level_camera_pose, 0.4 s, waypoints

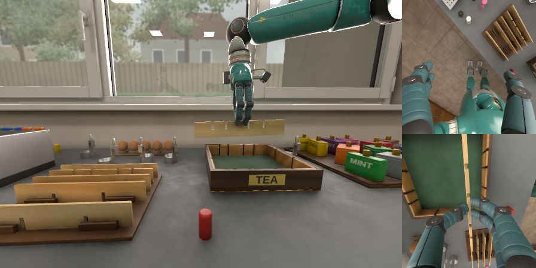R 111 29 423, 3 100 -9, 3 -9 -100, 0, tips 0 -8 144, 12 8 146, -12 8 146. L -378 -212 71, 0 100 0, 69 0 72, 126, tips 0 75 145, 12 -74 147, -12 -74 147. Base. Head -46 9. Camera 204, 0 16 99, 100 0 0
R528507356503600491503491400000t500500500i500500500m500500500 L406447268500600500569500572126t500500500i500500500m500500500 B500500500 E500500

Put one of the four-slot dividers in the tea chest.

R539515361504600491503491400000t500529480i500477487m500476487 L406447268500600500570500572126
